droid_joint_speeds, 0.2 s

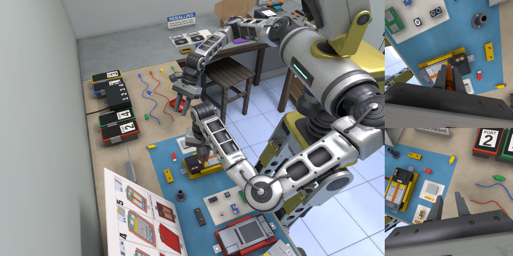R joints 39 69 -53 118 -113 57 6, 435 -243 913, 39 32 -86, 63 -78 0, 30. L joints 59 12 -73 95 -120 101 139, 394 -5 890, 0 0 -100, 90 -44 0, 14. Torso joints 449. Base. Camera 523 553 1615, -12 -69 -71, -98 20 -3

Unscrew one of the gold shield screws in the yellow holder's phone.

[0.00, 0.00, 0.00, 0.00, 0.00, 0.00, 0.00, 0.73, 0.23, 0.05, -0.26, 0.01, 0.23, -0.19, -1.73, 1.00, 0.000, 0.000, 0.000, 0.00]
